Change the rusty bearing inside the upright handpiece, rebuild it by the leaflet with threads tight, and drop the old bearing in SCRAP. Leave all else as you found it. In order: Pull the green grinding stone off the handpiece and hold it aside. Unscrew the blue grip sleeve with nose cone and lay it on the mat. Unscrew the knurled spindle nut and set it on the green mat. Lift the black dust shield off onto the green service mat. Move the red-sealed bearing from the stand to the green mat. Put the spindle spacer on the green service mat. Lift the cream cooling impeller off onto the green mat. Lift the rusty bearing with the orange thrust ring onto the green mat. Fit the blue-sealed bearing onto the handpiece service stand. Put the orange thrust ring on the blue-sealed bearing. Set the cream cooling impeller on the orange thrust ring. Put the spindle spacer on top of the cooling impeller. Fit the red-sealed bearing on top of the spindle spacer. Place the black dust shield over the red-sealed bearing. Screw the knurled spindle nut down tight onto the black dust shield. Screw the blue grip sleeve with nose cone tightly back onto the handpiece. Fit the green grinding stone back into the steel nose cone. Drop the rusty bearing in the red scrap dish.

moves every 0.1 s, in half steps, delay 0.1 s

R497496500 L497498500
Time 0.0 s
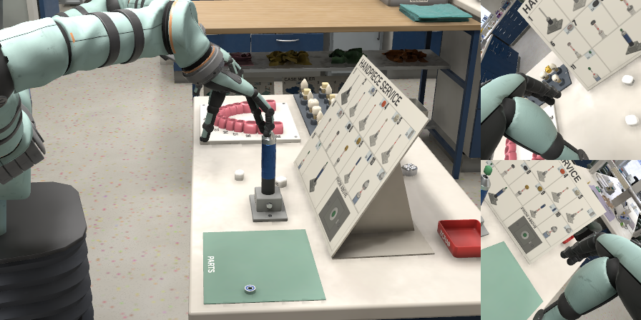C524 R497595493500600500595500532081t513490603i518589604m503590605e422553433 L487610597500600500405500468081t513510603i518411604m503411605e425577652

R497504500 L499504502e498490499
R499520502e497508510 L499520502e494482501
R499530502e494514515 L499530502e494486501
R497526500e493520513 L498526503e496490499
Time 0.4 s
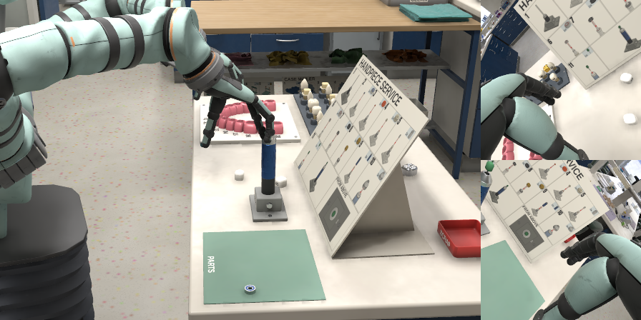C524 R497600493500600500595500532081t513490603i518589604m503590605e421555434 L487615597500600500405500468081t513510603i518411604m503411605e424574652

R494512501e491514509 L494512501e492484497
R493498500e495502504 L494496501e493480495
hold
hold
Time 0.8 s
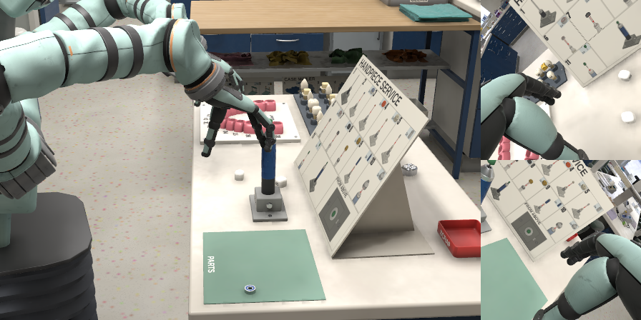C524 R497601493500600500595500532081t513490603i518589604m503590605e420556435 L487616597500600500405500468081t513510603i518411604m503411605e423570652

L497500500
R499498502
B503502495
B510509482
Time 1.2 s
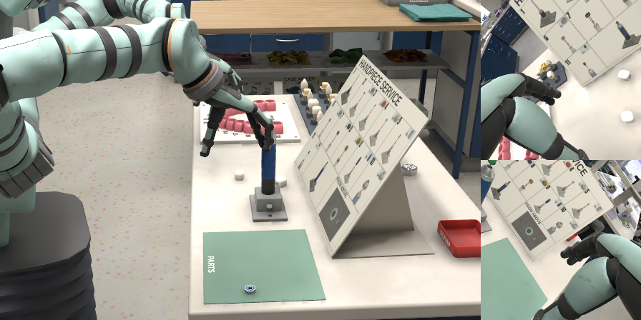C524 R497602492500600500595500531081t513490603i518589604m503590605e420556435 L488617596500600500405500469081t513510603i518411604m503411605e424571652

B520518465
B528524450
B533528442
B534528442
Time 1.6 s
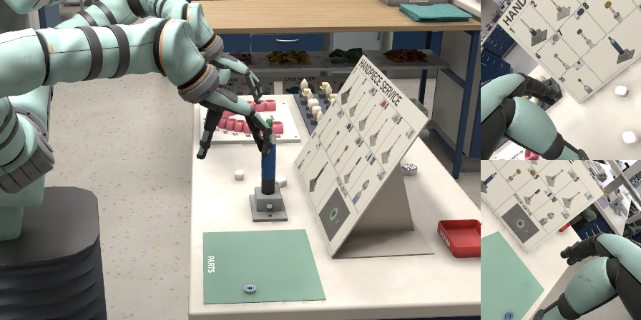C524 R497601488500600500598500518081t513490603i518589604m503590605e413556442 L502617593500600500402500482081t513510603i518411604m503411605e446571657

B530525448
B522519461
B511510479
hold
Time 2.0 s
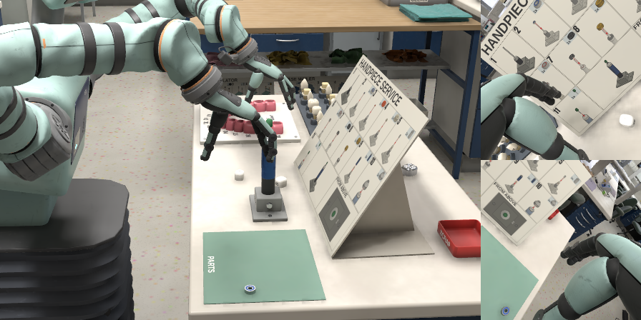C524 R498602486499600500600501506081t513490603i518589604m503590605e406556449 L515617588499600500400499494081t513510603i518411604m503411605e466570657

hold
hold
hold
hold
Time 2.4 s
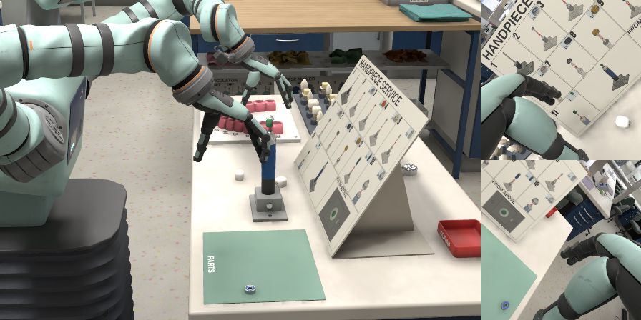C524 R496601484500600500600500506081t513490603i518589604m503590605e407556449 L513616587500600500400500494081t513510603i518411604m503411605e466571657

hold
hold
hold
hold
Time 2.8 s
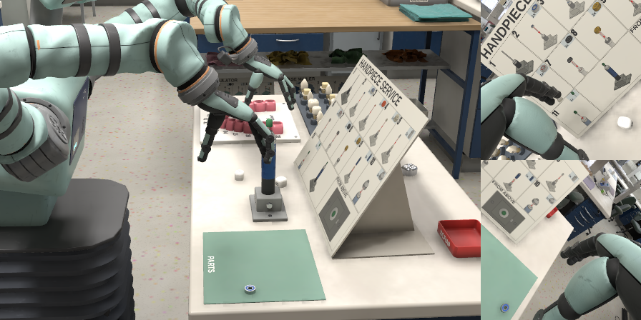C524 R496602485500600500600500506081t513490603i518589604m503590605e407556449 L514617587500600500400500494081t513510603i518411604m503411605e466571657

hold
Lm500501500
Li498500500m500516499
Li496500500m500537488
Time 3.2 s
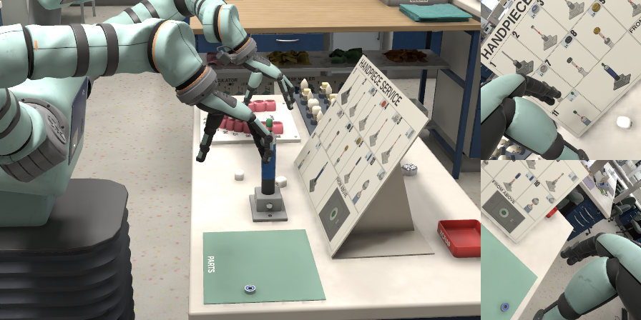C524 R496602484500600500600500506081t513490603i518589604m503590605e407556449 L514617587500600500400500494081t513510603i518411604m503414605e466571657

Li496500500m501548468
Li497500500m502537463
Lm502518471
Lm501505487
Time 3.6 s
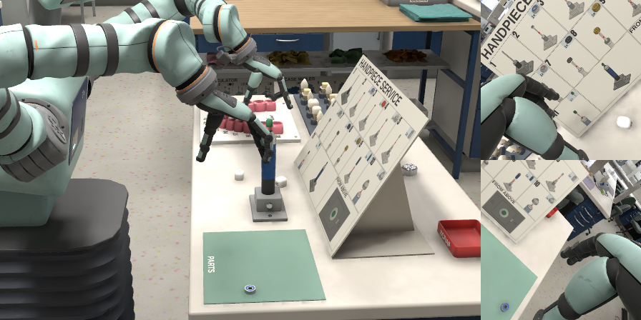C524 R496602484500600500600500506081t513490603i518589604m503590605e407556449 L514617587500600500400500494061t513510603i513411604m505462570e466571657

Lm500502494
Lm500500496
hold
Ri501500500
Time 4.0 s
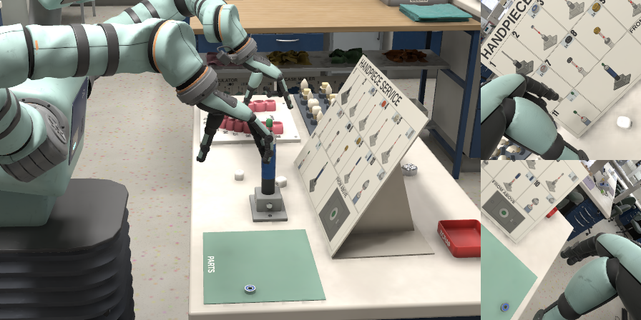C524 R496602484500600500600500506081t513490603i518589604m503590605e407556449 L514617587500600500400500494061t513511603i513411604m505463563e466571657

Rm501500500
Ri502500500m502500500
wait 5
R499496502
R503490502499498494500
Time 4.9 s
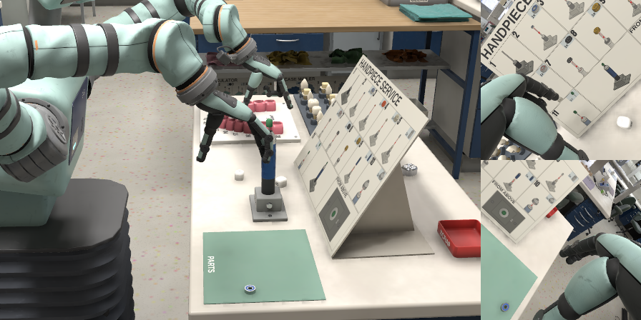C524 R496601484500600500600500506081t513490603i520589604m505590605e407556449 L514617587500600500400500494061t513511603i513411604m505463563e466571657

R512482501499496487500
R519472501498494479500
R528462503498492469500e499506494
R535448506498488462500e497508493
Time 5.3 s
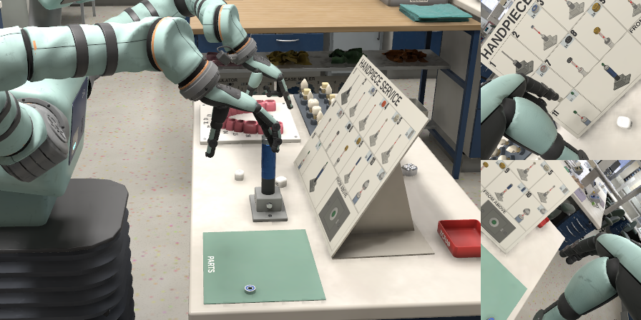C524 R502596485515599499598485511081t513490603i520589604m505590605e406557448 L514617587500600500400500494061t513511603i513411604m505463563e466571657

R539434508495482455500e500514490
R538422512494478447500e499518487
R533410519489474440500e499518484
R528410520478468438500e504522483
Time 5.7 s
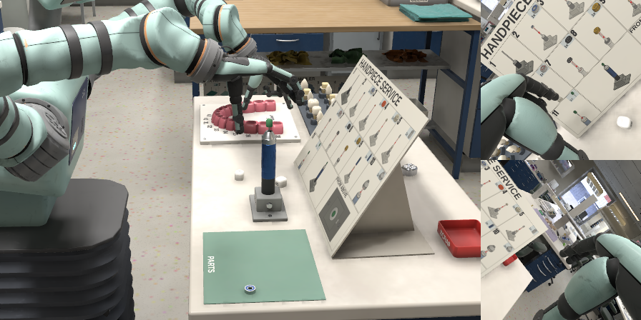C524 R512579487552586500582450528081t513490603i520589604m505590605e405560445 L514617587500600500400500494061t513511603i513411604m505463563e466571657

R521424515461464438500
R518442513441464435500
R516454516427466433500
R510458527420466430500e529538477
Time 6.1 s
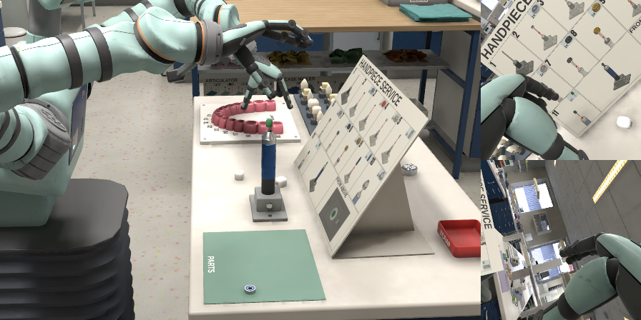C524 R518565490586550491541441569081t513490603i520589604m505590605e407566442 L514617587500600500400500494061t513511603i513411604m505463563e466571657

R503460541413464426500e536540477
R495466555407464421500
R484476567403466416500
R476488579402464410500
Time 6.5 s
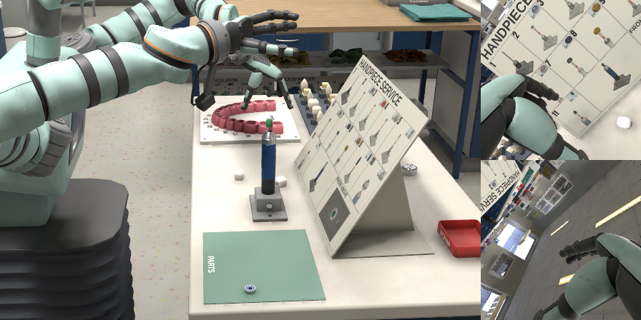C524 R518557502599488504495494600081t513490603i520589604m505590605e414573438 L514617587500600500400500494061t513511603i513411604m505463563e466571657

R467500587400462406500
R460516590399460401500
R457534587398458398500e553518501
R455552581400456396500e551508507
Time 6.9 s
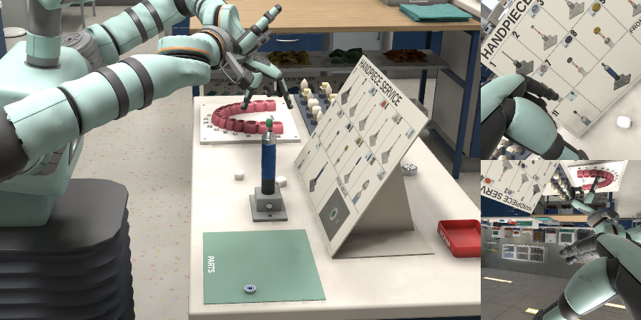C524 R509559522562447558494571570081t513490603i520589604m505590605e425578437 L514617587500600500400500494061t513511603i513411604m505463563e466571657

R455566573400452399500e551498512
R463580559402450403500e553496516
R471588543404448407500e552494517
R481592526408448412500e548492519
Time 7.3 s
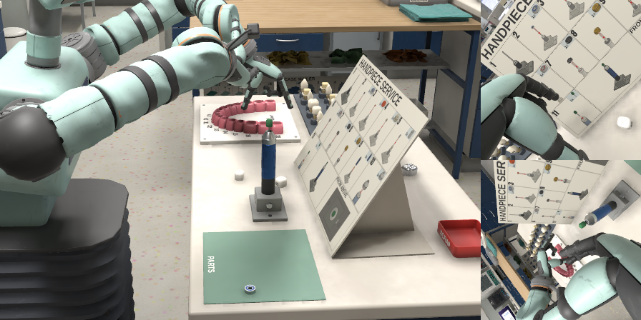C524 R499578537500486599543589512081t513490603i520589604m505590605e435577440 L514617587500600500400500494061t513511603i513411604m505463563e466571657

R493586507411448419500e543484523
R504578491412450427500e540484524
R514564480416454435500e537480527
R523550472420458443500e531478525
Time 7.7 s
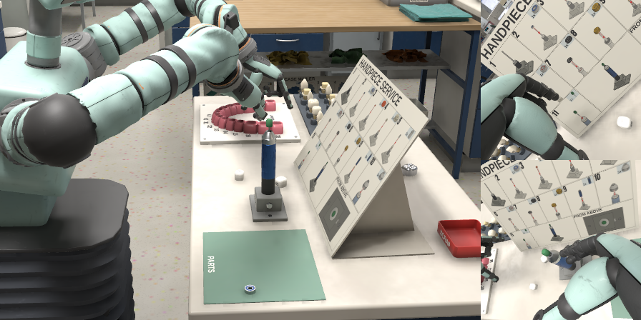C524 R499598535476556579585551490081t513490603i520589604m505590605e443573444 L514617587500600500400500494061t513511603i513411604m505463563e466571657

R526536467424462451500e529478525
R528522464431468458500e524478525
R530510465438472463500e519480521
R527502470446478469500e516480522
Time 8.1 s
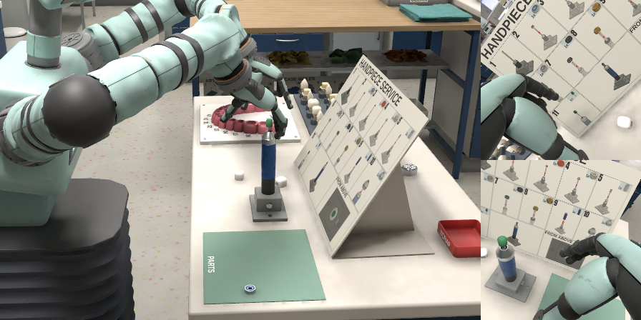C524 R506606525486593533599516497081t513490603i520589604m505590605e448569449 L514617587500600500400500494061t513511603i513411604m505463563e466571657

R521496474456482476500
R518492478464486482500
R513490485472492487500
R507492490481494492500
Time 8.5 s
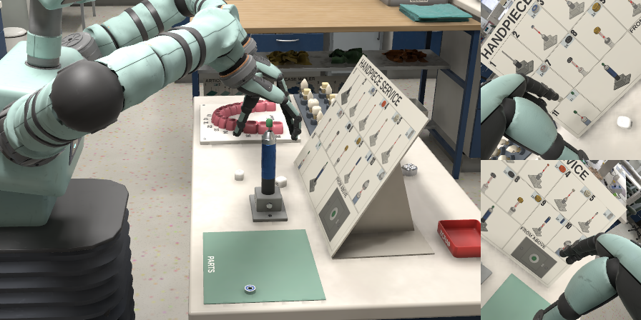C524 R511605519498600504600502505081t513490603i520589604m505590605e449565452 L514617587500600500400500494061t513511603i513411604m505463563e466571657

hold
R498498499497500498500
hold
hold
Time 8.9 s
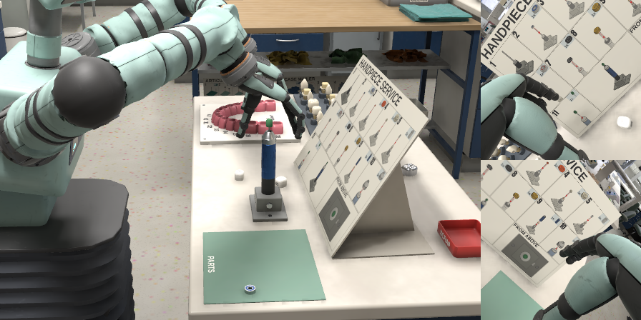C524 R512605518500600500600500506081t513490603i520589604m505590605e450565452 L514617587500600500400500494061t513511603i513411604m505463563e466571657

hold
hold
R496496502
R495494504
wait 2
R497496500t500501500i500496501m500498500 L496488485500510500500t500498500i500501500
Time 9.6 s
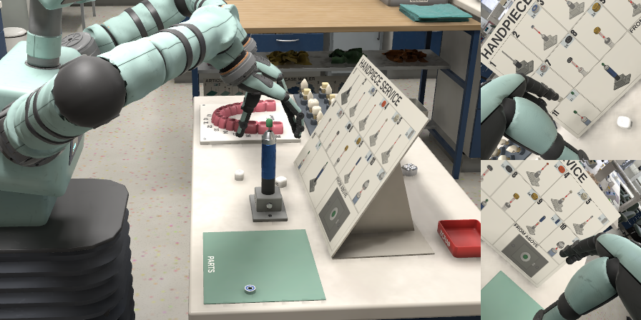C524 R511605519500600500600500506081t513490603i520589604m505590605e450565453 L514617587500600500400500494061t513511603i513411604m505463563e466571657

R497494500t500507501i500490501m500493500 L494478467500522500500t500493501i499507501
Rt500511501i500486501m500488500 L494472449500532500500t500490499i499511496
Rt500515501i500488500m500488500 L494466439498540499500t500488494i500515489
Rt500513500i500489500m500488500 L493462434498544499500t500486487i500513487
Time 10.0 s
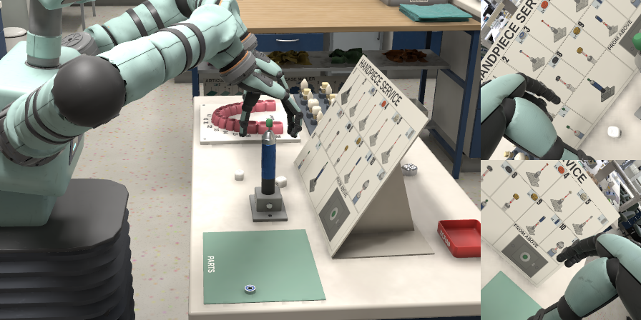C524 R511605518500600500600500506065t513500605i520576606m505579605e449565453 L513611577500600500401500517044t513500603i513424601m505463563e469571653

Rt500512500i500489500m500488500 L493462431500546500500t500489488i501510490
Rt500506500i500495500m500488500 L494470432498546499500t500490491i501510496
Rt500506500i500496500m500495500 L495482435498542499500t500491496i501510499
Rt500504500i500497500m500496500 L495502445498526499500t501492499i501505500
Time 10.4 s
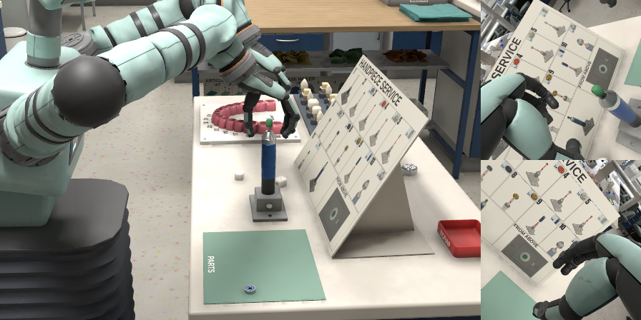C524 R511605518500600500600500506044t513510605i520567606m505566605e449565453 L512605562500600501413500549024t513487591i514437592m505463563e473574644

Rt500504500m500498500 L498518454t500496500i500505500
Rt500503500m500497500 L498524464t500498500
Rt501513498i500493499m500492498 L499524474i500502500
Rt500501500i500500499m500499500 L498514489t500498500
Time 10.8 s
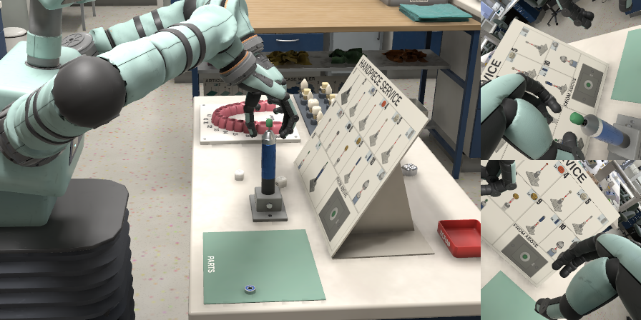C524 R511605518500600500600500506035t513516604i520563605m505563605e449565453 L513611553500600500415500552017t513482591i514442592m505463563e476577638

Ri500501500m500501500 L496502499500500500500t500500499i500502500
Lt501495499i501506498m500500498
L498496503t500499500i500501500m500500499
L499498502t501495499i501503498m500500499
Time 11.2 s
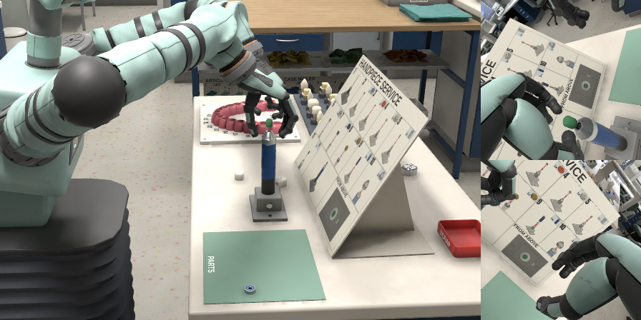C524 R511605518500600500600500506036t513515604i520564605m505564605e449565453 L512611553500600500415500552013t514479590i515445591m505463561e476577637

L503506500t500500501i499497501m500500501
L505516496
L504522498
L500524500t500501500
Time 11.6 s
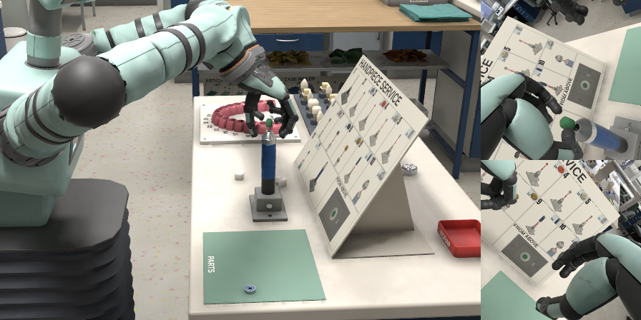C524 R511605518500600500600500506036t513515605i520564605m505564605e449565453 L514615552500600500415500552013t514479591i514443592m505463562e477579636

L497520500i500499500
L496514502
hold
L496506502t500497500i500503500
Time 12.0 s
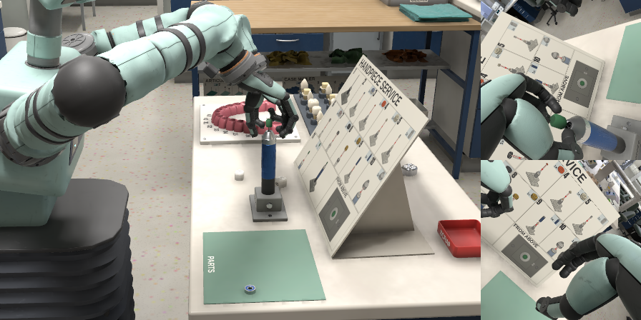C524 R511605518500600500600500506036t513515605i520564605m505564605e449565453 L514618552500600500415500552014t514479590i514442592m505463560e477581637

Lt501495500i501505500
hold
Li501505500
Lt500503500i501505500
